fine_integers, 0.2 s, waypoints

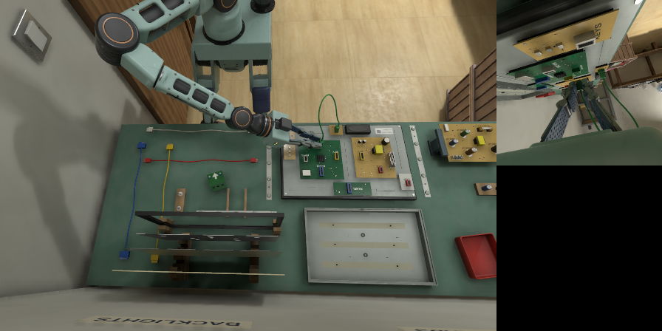R 411 314 81, 0 86 -50, -100 0 0, 15. Base. Camera 808 148 880, -36 -6 -93, -3 100 -5
41101,31361,8126,-15822,15884,9086,1479,0,0,0

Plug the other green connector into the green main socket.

41101,31360,7426,-15995,15583,8778,793,16,-9,-2
